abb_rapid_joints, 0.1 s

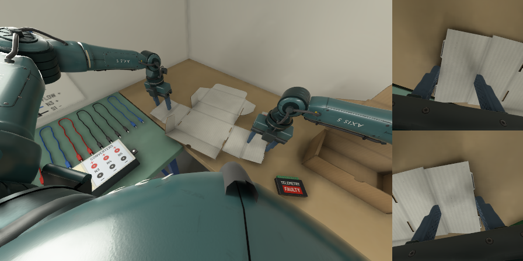R joints 82 43 -94 109 -97 80 82, 426 -150 32, 1 6 -100, -27 -96 -6, 61. L joints 99 41 -120 74 -73 68 12, 548 295 32, -1 -5 -100, -26 -96 5, 61. Torso joints 398. Base. Head 14 52. Camera 102 18 460, 60 15 -78, 24 -97 0
T_ROB_R: MoveAbsJ [82.4,43.2,-94.3,108.8,-97.4,79.6,82.0], vmax, fine, tool0;
T_ROB_R: g_MoveTo 61.3;
T_ROB_L: MoveAbsJ [99.1,41.2,-120.3,73.6,-72.7,68.5,11.6], vmax, fine, tool0;
T_ROB_L: g_MoveTo 61.1;
Set_torso [398.1];
Set_base [0.0,0.0,0.0];
Set_head [13.9,51.6];

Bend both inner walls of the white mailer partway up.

T_ROB_R: MoveAbsJ [84.0,41.4,-92.9,108.2,-95.4,80.6,82.8], vmax, fine, tool0;
T_ROB_R: g_MoveTo 59.7;
T_ROB_L: MoveAbsJ [100.9,41.0,-119.5,75.7,-71.7,70.0,13.3], vmax, fine, tool0;
T_ROB_L: g_MoveTo 59.5;
Set_torso [400.6];
Set_base [-0.1,0.1,0.0];
